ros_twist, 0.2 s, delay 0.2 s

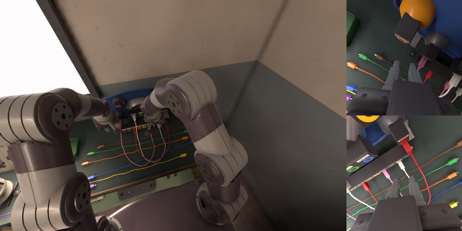R 480 -72 104, 32 -12 -94, -35 -94 -1, 25. L 516 169 119, 32 12 -94, 34 -94 0, 25. Base. Camera 17 -22 689, 64 -19 -75, -29 -96 0

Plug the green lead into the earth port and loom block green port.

right_twist: {linear: {x: -0.035, y: -0.132, z: -0.012}, angular: {x: -0.01, y: 0.00, z: -1.00}}
right_gripper: {position: 0.025}
left_twist: {linear: {x: -0.049, y: 0.107, z: -0.045}, angular: {x: -0.01, y: 0.00, z: 0.94}}
left_gripper: {position: 0.025}
cmd_vel: {linear: {x: 0.000, y: 0.000}, angular: {z: 0.00}}
